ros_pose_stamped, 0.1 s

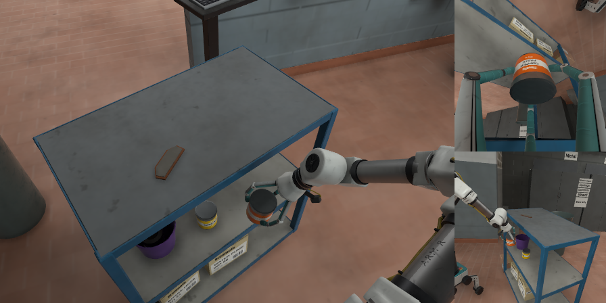R 245 -641 900, 49 1 -87, 39 89 23, 76, tips 0 -43 198, 45 25 200, -33 21 199. Base. Camera 160 -110 1774, 22 -61 -76, -94 -34 0
pose: {position: {x: 0.2454, y: -0.6412, z: 0.9003}, orientation: {x: 0.225, y: 0.941, z: 0.066, w: 0.244}}
gripper: {position: 0.0764}
thumb: {thumb_x: 0.0000, thumb_y: -0.0434, thumb_z: 0.1983}
index: {index_x: 0.0446, index_y: 0.0252, index_z: 0.1996}
middle: {middle_x: -0.0333, middle_y: 0.0206, middle_z: 0.1988}
base: {forward: 0.0000, left: 0.0000, turn_left: 0.000}

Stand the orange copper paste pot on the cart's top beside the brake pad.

pose: {position: {x: 0.2342, y: -0.6230, z: 0.9693}, orientation: {x: 0.169, y: 0.960, z: 0.072, w: 0.210}}
gripper: {position: 0.0615}
thumb: {thumb_x: 0.0010, thumb_y: -0.0085, thumb_z: 0.1903}
index: {index_x: -0.0042, index_y: -0.0041, index_z: 0.1846}
middle: {middle_x: 0.0067, middle_y: -0.0014, middle_z: 0.1848}
base: {forward: 0.0001, left: 0.0000, turn_left: 0.000}
